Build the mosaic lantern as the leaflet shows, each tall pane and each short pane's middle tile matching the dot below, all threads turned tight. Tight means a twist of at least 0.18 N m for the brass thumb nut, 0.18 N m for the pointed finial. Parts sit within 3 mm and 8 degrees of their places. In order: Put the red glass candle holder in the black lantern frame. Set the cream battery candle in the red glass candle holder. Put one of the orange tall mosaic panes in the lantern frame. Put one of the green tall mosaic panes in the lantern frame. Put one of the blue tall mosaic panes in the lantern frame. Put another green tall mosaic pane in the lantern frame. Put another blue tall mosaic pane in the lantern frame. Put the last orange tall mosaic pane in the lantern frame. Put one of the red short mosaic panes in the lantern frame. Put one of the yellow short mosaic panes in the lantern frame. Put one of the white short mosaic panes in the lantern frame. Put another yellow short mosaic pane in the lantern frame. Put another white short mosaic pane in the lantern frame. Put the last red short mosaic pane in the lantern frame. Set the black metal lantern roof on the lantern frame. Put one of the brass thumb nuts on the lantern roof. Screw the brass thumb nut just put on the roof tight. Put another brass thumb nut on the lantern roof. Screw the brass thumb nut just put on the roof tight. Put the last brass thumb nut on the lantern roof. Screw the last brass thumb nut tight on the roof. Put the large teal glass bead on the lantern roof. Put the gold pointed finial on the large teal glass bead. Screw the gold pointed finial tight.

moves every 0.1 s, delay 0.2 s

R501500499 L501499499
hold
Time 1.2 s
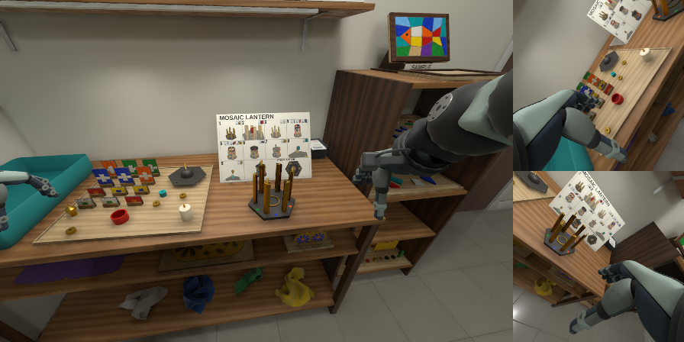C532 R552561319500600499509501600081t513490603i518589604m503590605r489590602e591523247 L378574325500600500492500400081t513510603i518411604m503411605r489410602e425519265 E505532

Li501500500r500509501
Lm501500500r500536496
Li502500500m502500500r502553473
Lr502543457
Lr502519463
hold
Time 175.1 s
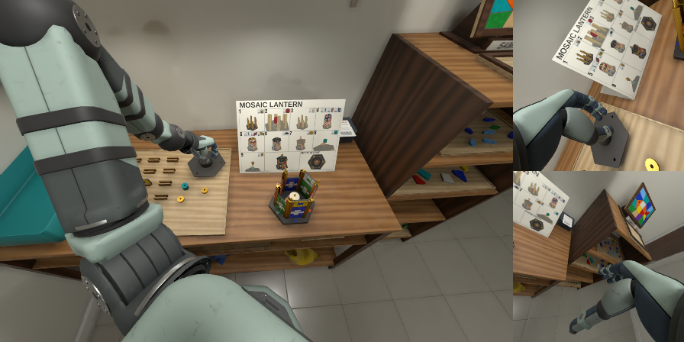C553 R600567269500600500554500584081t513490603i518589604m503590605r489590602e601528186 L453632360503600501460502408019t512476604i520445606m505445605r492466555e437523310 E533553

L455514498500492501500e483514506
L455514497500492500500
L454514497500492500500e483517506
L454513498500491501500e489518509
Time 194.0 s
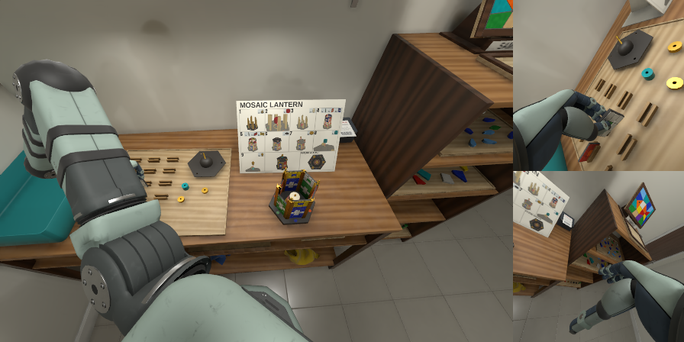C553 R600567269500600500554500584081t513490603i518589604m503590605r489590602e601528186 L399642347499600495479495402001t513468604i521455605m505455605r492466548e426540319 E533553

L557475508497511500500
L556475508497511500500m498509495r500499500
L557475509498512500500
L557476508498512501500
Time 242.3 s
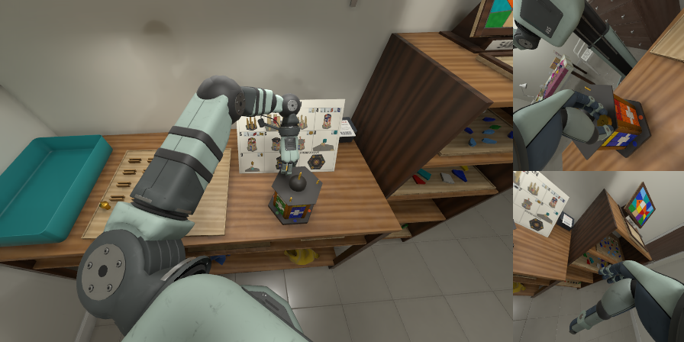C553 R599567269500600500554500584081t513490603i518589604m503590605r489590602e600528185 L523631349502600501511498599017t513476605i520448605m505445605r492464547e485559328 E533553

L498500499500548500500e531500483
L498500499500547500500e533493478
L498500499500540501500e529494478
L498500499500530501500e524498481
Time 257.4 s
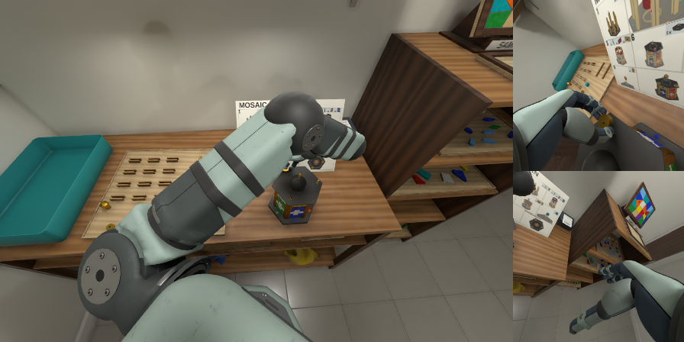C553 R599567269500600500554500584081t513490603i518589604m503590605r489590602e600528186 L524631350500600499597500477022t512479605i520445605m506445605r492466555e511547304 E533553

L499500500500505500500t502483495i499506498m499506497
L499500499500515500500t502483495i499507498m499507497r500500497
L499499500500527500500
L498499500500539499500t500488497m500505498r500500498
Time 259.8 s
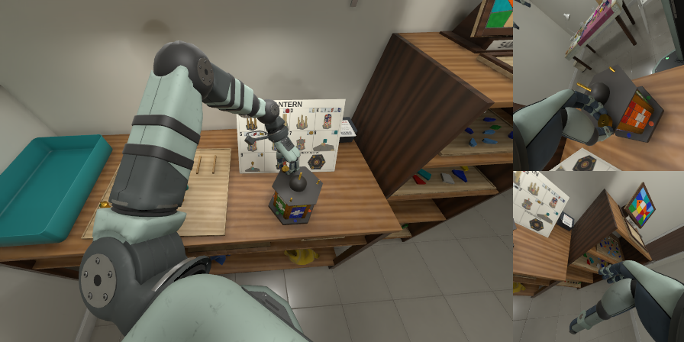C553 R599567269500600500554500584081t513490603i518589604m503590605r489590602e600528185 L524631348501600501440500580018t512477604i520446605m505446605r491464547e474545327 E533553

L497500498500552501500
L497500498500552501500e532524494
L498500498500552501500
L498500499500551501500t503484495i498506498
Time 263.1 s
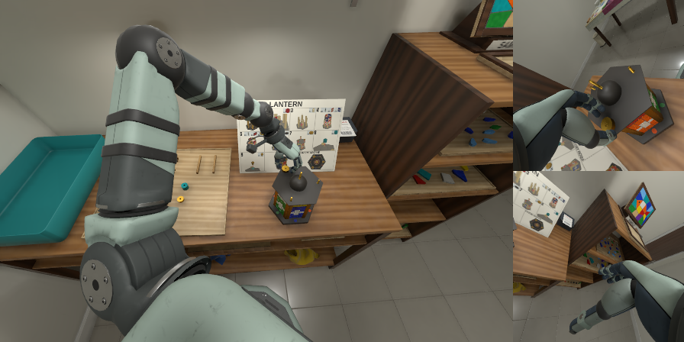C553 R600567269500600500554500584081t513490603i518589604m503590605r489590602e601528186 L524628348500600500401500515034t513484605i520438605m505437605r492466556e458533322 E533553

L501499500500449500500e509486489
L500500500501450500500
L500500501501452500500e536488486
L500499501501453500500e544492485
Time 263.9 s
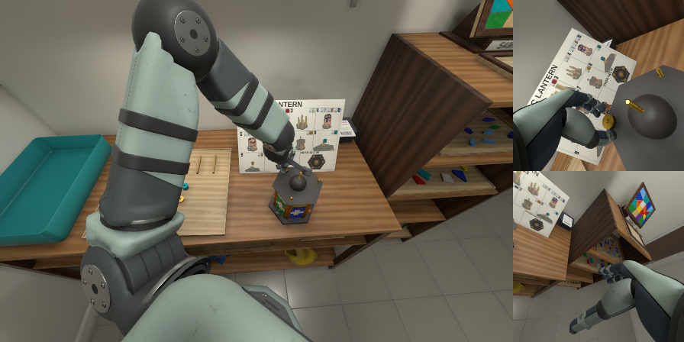C553 R600567269500600500554500584081t513490603i518589604m503590605r489590602e600528186 L524628349499600500479500402034t513484605i520438605m505437605r492466556e481524310 E533553

L499500500500448500500
L499501500500448500500
L498502500500447500500
L498503499500450500500
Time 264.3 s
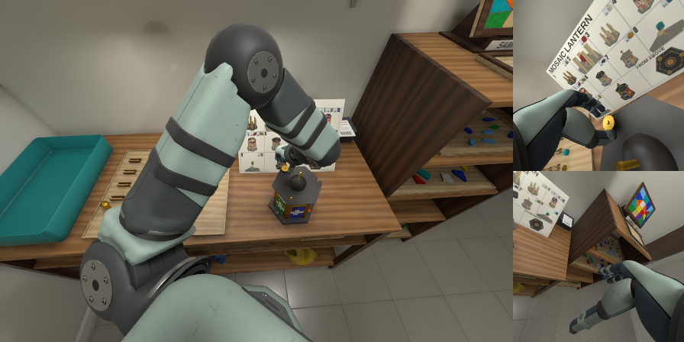C553 R600567269500600500554500584081t513490603i518589604m503590605r489590602e600528186 L524628350499600500554500416034t513484605i520438605m505437605r492466556e498532306 E533553

L498505499500459500500
L499505499500471500500
L499502499500485500500e512514495
hold
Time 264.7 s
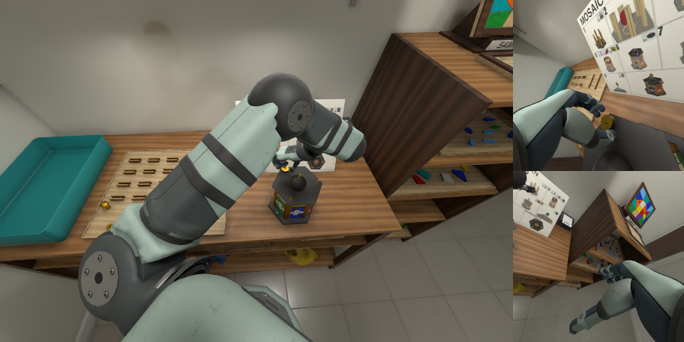C553 R599567269500600500554500584081t513490603i518589604m503590605r489590602e600528186 L524630349500600500594500465034t513484605i520438605m505437605r492466556e508545306 E533553

hold
hold
hold
hold
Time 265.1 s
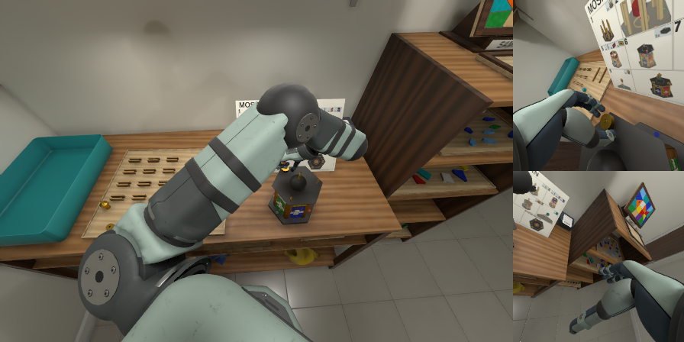C553 R599567269500600500554500584081t513490603i518589604m503590605r489590602e600527186 L524630349500600500595500468034t513484605i520438605m505437605r492466556e509545305 E533553

hold
L498501500t500497500i500502500m500502500
L498502500500501501500t500494500i500505500m500506500
L498502500i500508500m500509500
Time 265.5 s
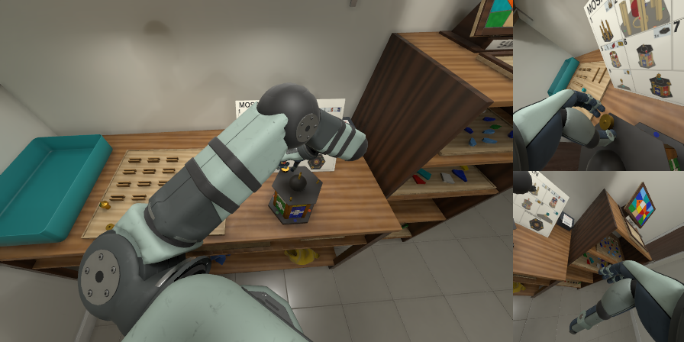C553 R599567269500600500554500584081t513490603i518589604m503590605r489590602e600527186 L524630350500600499595500468033t513484605i520438605m505438605r492466556e509545305 E533553

L498501500500502500500t500495500i500504500m500505500
L498501500t500495500i500504500m500505500
L498500500500502500500t500497499i499500500m500501499
L498500500500503500500t500493498i499502500m500503499r500500498
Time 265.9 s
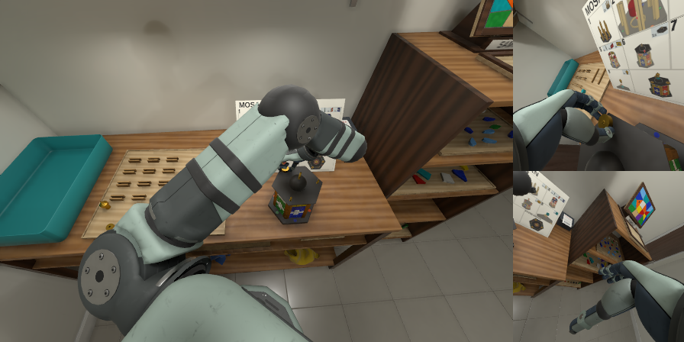C553 R599567269500600500554500584081t513490603i518589604m503590605r489590602e600527186 L524631350499600499594501466021t513479605i520445605m505445605r492466556e509546305 E533553

L499500500500505499500t501490497i499503499m500504498
L499500500500515499500r500500497
L498500500500527500500t501490497i500504498m500505498
L499499500500539500500t501489497i500504499r500500498
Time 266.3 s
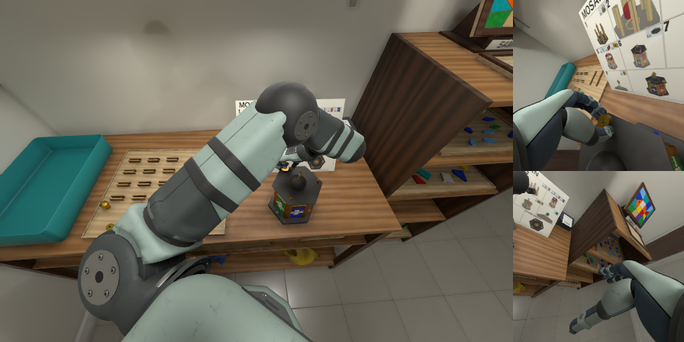C553 R599567269500600500554500584081t513490603i518589604m503590605r489590602e600527186 L524631350499600499589500454019t513477604i519445605m505445605r492466553e508543305 E533553

L499499500500548500500i500505499m500505498r500500498
L499499499500551499500t500488497m500506498r500500498
L499499499500552499500t500486496i499506498r500500498
L499500499500553499500t500485496i499507498m500507498r500500498
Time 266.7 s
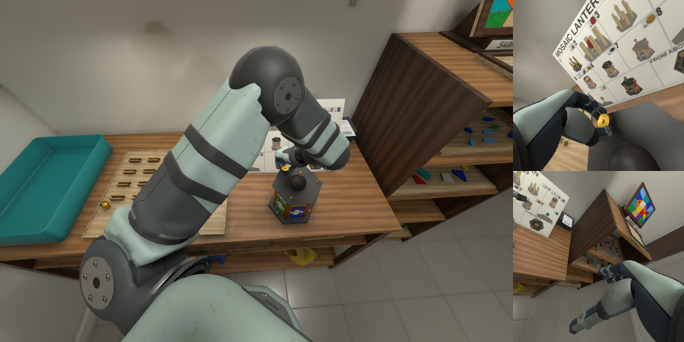C553 R599567269500600500554500584081t513490603i518589604m503590605r489590602e600527186 L524631350499600500540500408019t514477604i520445605m505446605r492466551e499531304 E533553

L499499498500552500500t500484495m500508497r500500498
L499499498500550500500r500499498
L499500498500548499500t500485496i499508498
L499499497499547499500t500487496i499507498m499508497e454504522
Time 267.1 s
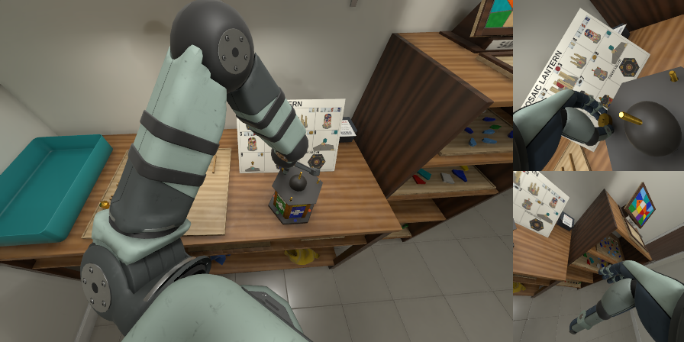C553 R600567269500600500554500584081t513490603i518589604m503590605r489590602e600528186 L524631349499600501463500407018t513476604i520445605m506445605r492466548e481524309 E533553

L500499497499548500500i498508498r500499499
L500499497500549500500t501486496m500510497
L499499497500551499500t501488497i499507498m500508497
L499499498500552499500t501490497i499506498m500507497
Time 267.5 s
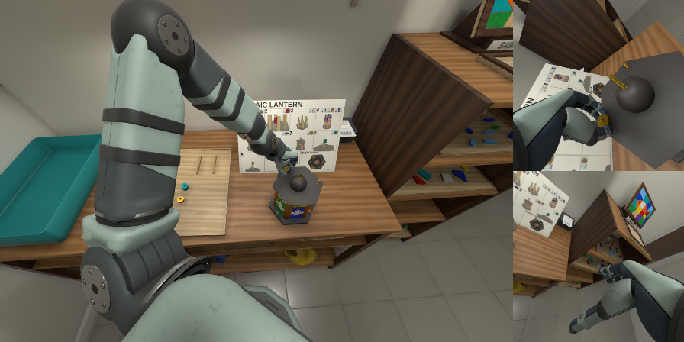C553 R600567269500600500554500584081t513490603i518589604m503590605r489590602e601528185 L525631348500600501410500456018t512476604i520445605m505445605r492464547e464527317 E533553

L499499498500553500500t502487496i499506498m500508497
L499499498500553500500t502485496i499507498
L498499498500553500500t502484495m500508497
L498499498500552500500
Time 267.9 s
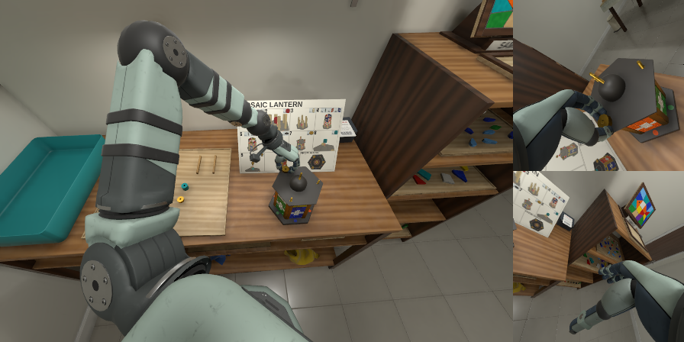C553 R600567269500600500554500584081t513490603i518589604m503590605r489590602e601528185 L524631348501600501406501534019t512477604i519446605m505446605r492464547e464536324 E533553

L498499498500552501500
L497499498500552501500
L497499498499552500500
L497499498499551501500
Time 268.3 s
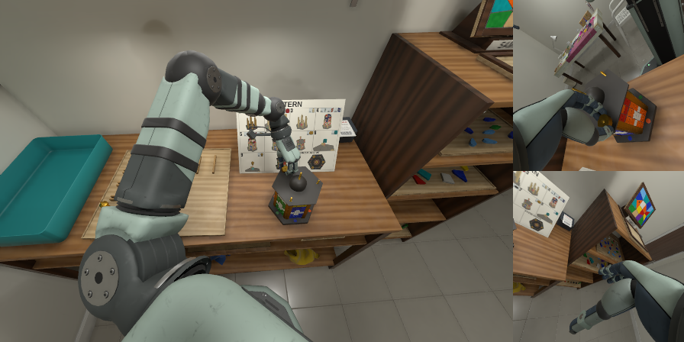C553 R599567269500600500554500584081t513490603i518589604m503590605r489590602e600528185 L524631349501600501460500592018t513477604i520446605m504446605r492464547e475547327 E533553

L497499498500552501500
L498499498500552500500
L498499498500552500500e533514487
L498500499501551501500
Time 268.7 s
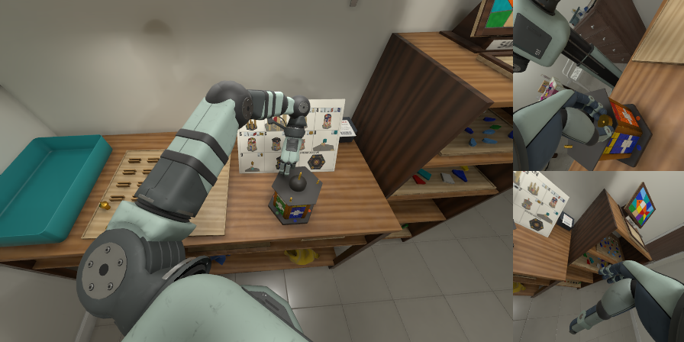C553 R599567268500600500554500584081t513490603i518589604m503590605r489590602e600528185 L523632349501600499538501592018t513477604i520446605m504447605r492464547e488558326 E533553

L498500499501552501500
L498500500500546500500e531503478
L498500500500537500500
L498499500500524500500t499487496i499506498m501505498e519505485
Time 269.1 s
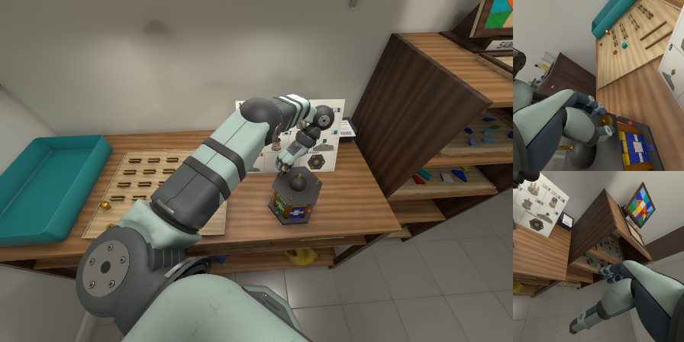C553 R599567269500600500554500584081t513490603i518589604m503590605r489590602e600528185 L524632349500600499592500540018t514477604i520446605m504447605r492464547e503560318 E533553

L498500500500510500500t499489498i499505499m501504499
Lt499489497
Lm500505498
Lt500488496i499506498m500506497
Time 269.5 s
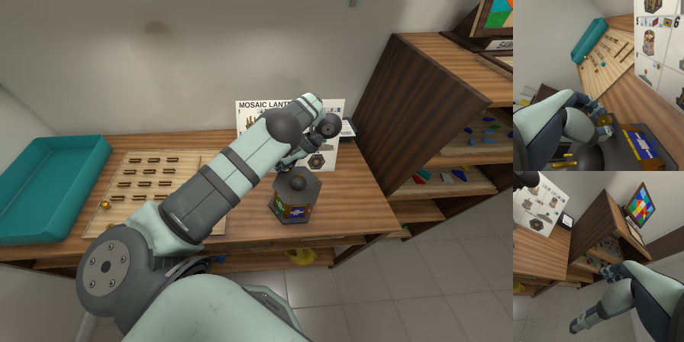C553 R599567269500600500554500584081t513490603i518589604m503590605r489590602e600528186 L524632350500600499598500519019t513477604i520445605m505446605r492464547e508561314 E533553

Lt500488497m500506498
Lt500489497i500505498m500505498
hold
Lt500490497
L498499500t500495499i499502500m500502499
L498498500t500501500i499500500m500500501
Li500499500m500499500
L498497499i500499500
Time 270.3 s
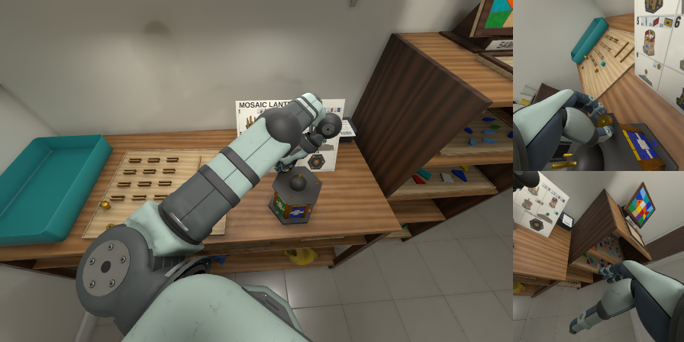C553 R599567269500600500554500584081t513490603i518589604m503590605r489590602e600528186 L524632349500600499598501520020t513478604i520445605m505445605r492464547e508561314 E533553

L498496499500492500500t500501500i500499500m500499499
L498496498500479500500t500501500i500498500m500499500
L497495498500467500500t500505500i500495500m500494500r500500501
L497495498500457500500i500495500r500501504
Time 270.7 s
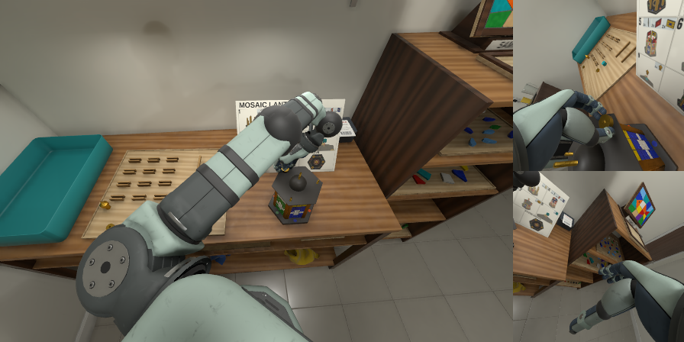C553 R599567269500600500554500584081t513490603i518589604m503590605r489590602e600528186 L524630349500600499596501529023t513479604i520444605m505444605r492464547e505558316 E533553

L497495498500451500500i500496500r500501504
L497497499500450500500r500501505
L497498499501450500500r500501505
L498499498501450500500i500499500
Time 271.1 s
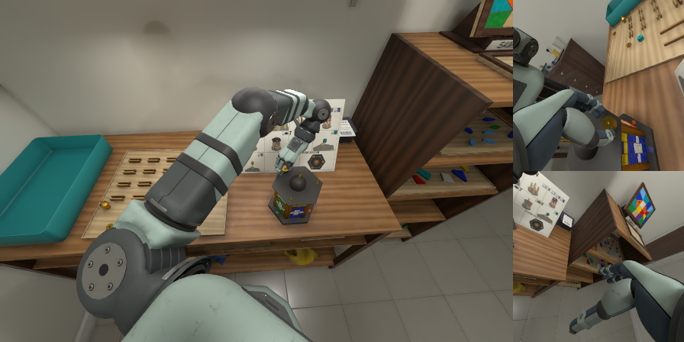C553 R599567269500600500554500584081t513490603i518589604m503590605r489590602e600528185 L523629349500600499557501582033t513484604i520439605m505438605r492465551e491555324 E533553

L499499498500450499500
L499500499500450499500
L499500499500451500500
L500499499500451500500
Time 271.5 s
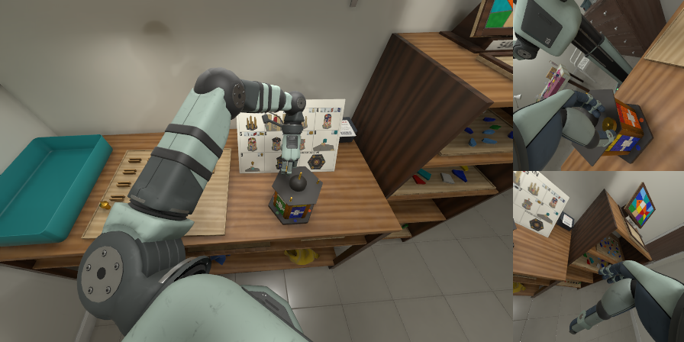C553 R600567269500600500554500584081t513490603i518589604m503590605r489590602e600528185 L523628349501600500483500599034t513484604i520438605m505438605r492466555e476547327 E533553

L500499499500450500500
L500499499500451500500
L501499499501450500500e470483492
L501499499501450500500
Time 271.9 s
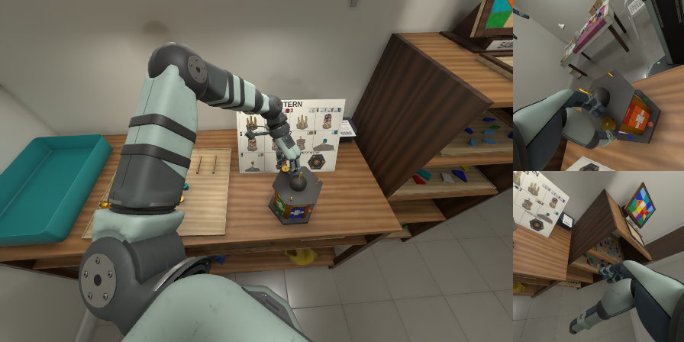C553 R600567269500600500554500584081t513490603i518589604m503590605r489590602e601528185 L524629348500600500419500559034t513484604i520437605m505438605r492466555e462538325 E533553

L500499499501450500500
L500499499501451500500
L501499500501450500500
L501500501501450500500
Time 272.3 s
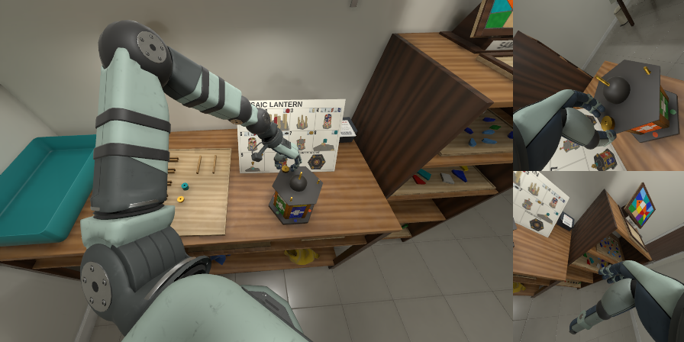C553 R600567269500600500554500584081t513490603i518589604m503590605r489590602e601528186 L524628348500600500401500486034t513484604i520437605m505438605r492466555e455531321 E533553

L501499501501450500500
L500499501501452500500
L500499501500452500500
L501500501500451500500
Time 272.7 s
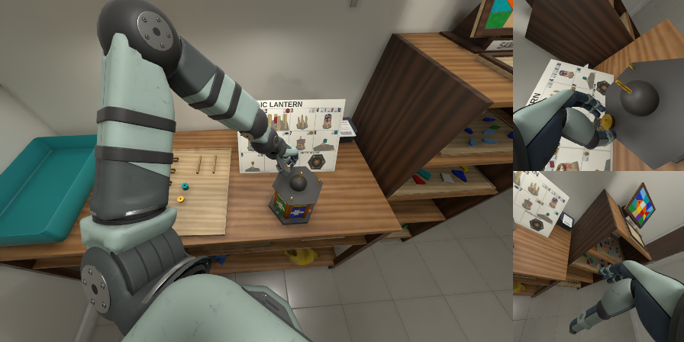C553 R600567269500600500554500584081t513490603i518589604m503590605r489590602e601528186 L524628349499600500438500421034t513484604i520437605m505438605r492466555e470524314 E533553

L500500501501450500500
L500500501501448500500
L500500500500449500500
L499501500500449500500
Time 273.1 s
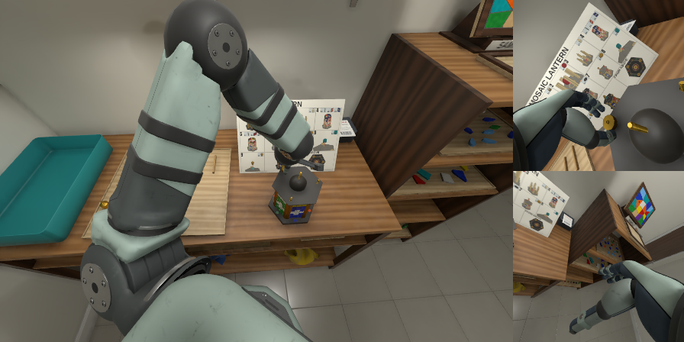C553 R600567269500600500554500584081t513490603i518589604m503590605r489590602e600528186 L524629350499600500508501400034t513484604i520437605m505438605r492466555e492527306 E533553

L498501500500449500500
L498502500500449500500
L498504499500454500500
L499505498499464500500e523532497
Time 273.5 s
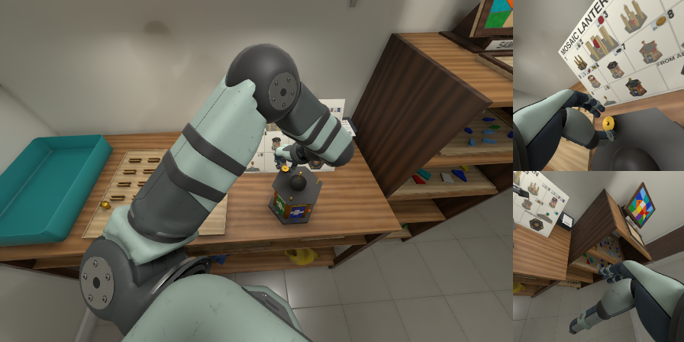C553 R600567269500600500554500584081t513490603i518589604m503590605r489590602e600527186 L524629350499600500577501436034t513484604i520437605m505438605r492466555e505539306 E533553

L499504499499477500500e517522494
L498501499500490500500
hold
hold
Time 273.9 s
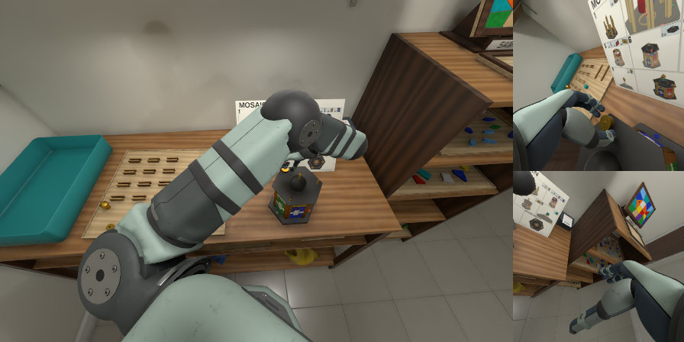C553 R599567269500600500554500584081t513490603i518589604m503590605r489590602e600528185 L524631350499600499598500478034t513484604i520437605m505438605r492466555e511548304 E533553

hold
L499500500
hold
hold
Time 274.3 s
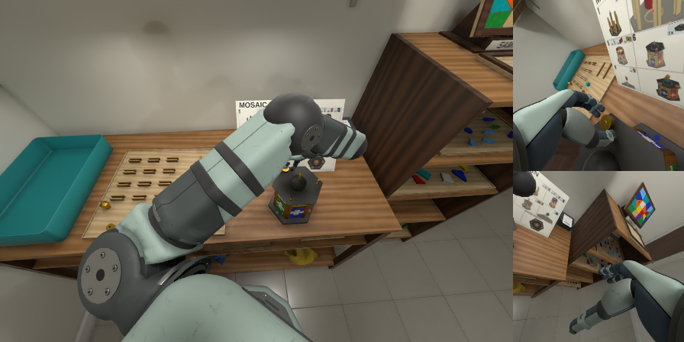C553 R599567269500600500554500584081t513490603i518589604m503590605r489590602e600528186 L524631350499600499598501479034t513484604i520437605m505438605r492466555e512548304 E533553

hold
L498500499t500497500i500503500m500503500
L499501499t500493500i500506500m500507500
L499502499500501500500t500490500i500509500m500505500
L499502499501502500500t500496500i500504500m500505500
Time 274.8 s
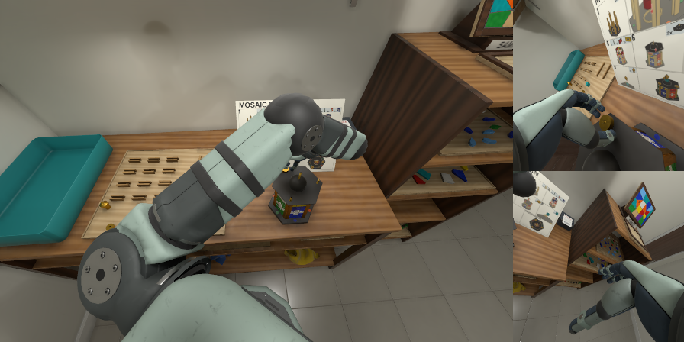C553 R599567269500600500554500584081t513490603i518589604m503590605r489590602e600528186 L524631350499600499598501479031t513483604i520439605m505439605r492466555e512549304 E533553

L498501499500502500500t500501500i500504500m500505500
L498500499500502499500t500497499i500501500m500502499
L498500499500503499500t501490497i499503499m500503498r500500498
L499500500500505500500t501487497i499504499m500503498
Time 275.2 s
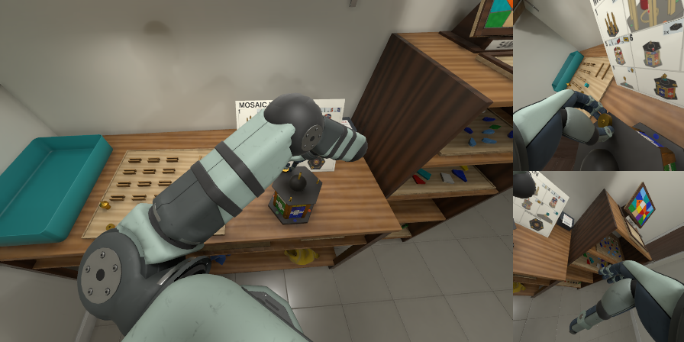C553 R599567269500600500554500584081t513490603i518589604m503590605r489590602e600528186 L524632350499600499597501476021t513479605i520445605m505445606r492466555e511548305 E533553

L499499500500515500500t500488497i499505499m500504499r500500497
L498499500500527500500m500505499
L498499500500538500500r500500498
L498499500500546500500m500505498r500500498
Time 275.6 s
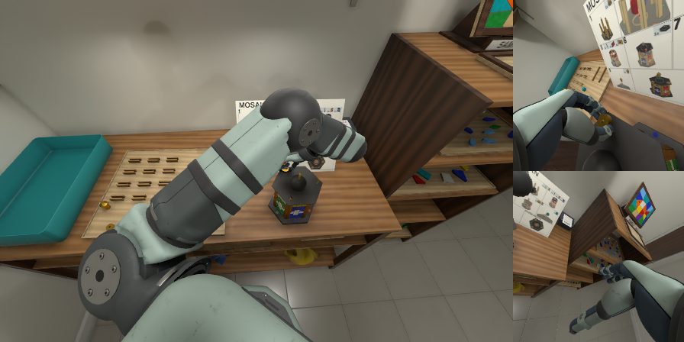C553 R599567269500600500554500584081t513490603i518589604m503590605r489590602e600528186 L524632350499600499591500459018t513476604i520445605m505444605r492466552e508543304 E533553

L499500500500550499500t500488497i500505498m500505498r500500498
L499500499500551499500r500500498
L499499499500550499500t500486496i499506498m500506498r500500498
L499499499500550500500t500484495i499507498m500507497r500499498
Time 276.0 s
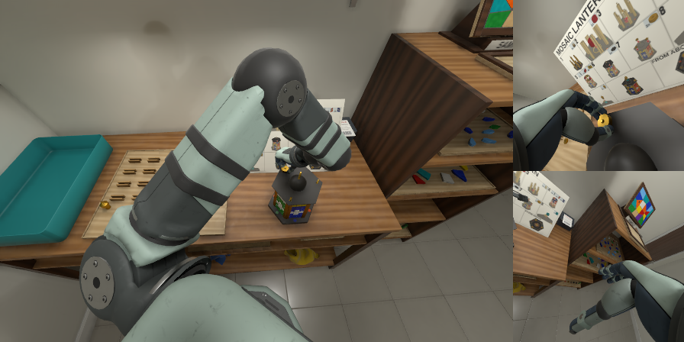C553 R599567269500600500554500584081t513490603i518589604m503590605r489590602e600528186 L524632350499600500543500410018t513476604i520446605m505445605r492466550e498530304 E533553

L499499499500550500500
L499499498500549499500t500488497i499505499m500506498
L499499498500547499500t500490497m500505498r499499499
L499499498500547500500
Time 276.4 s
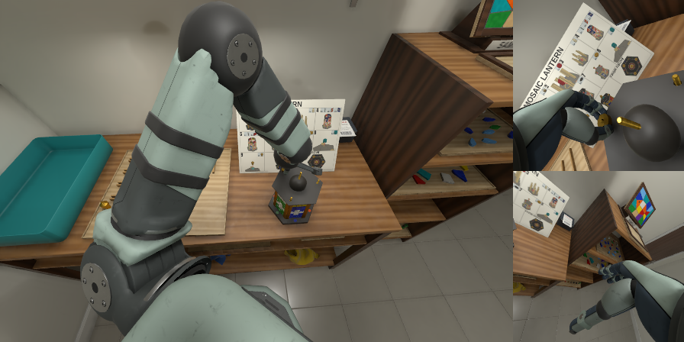C553 R600567269500600500554500584081t513490603i518589604m503590605r489590602e600528186 L524632349499600500468500405018t513475604i520446605m505444605r492465548e481524310 E533553

L499499498500548500500m500506498r500499499
L500499497499550500500
L500499497499551499500
L500499498500551499500
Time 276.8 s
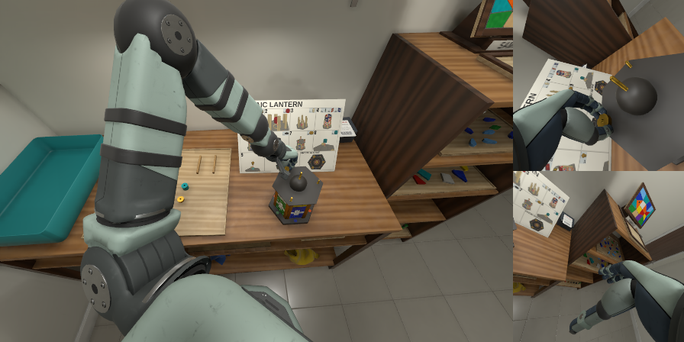C553 R600567269500600500554500584081t513490603i518589604m503590605r489590602e601528185 L524631349499600501413500450018t513475604i520445605m505444605r491464547e463528318 E533553

L499499498500552499500
L499499498500551500500t501487497m500506498
L499499498500551500500t502485495i500506498m500507497
L499499498500550500500t502484495
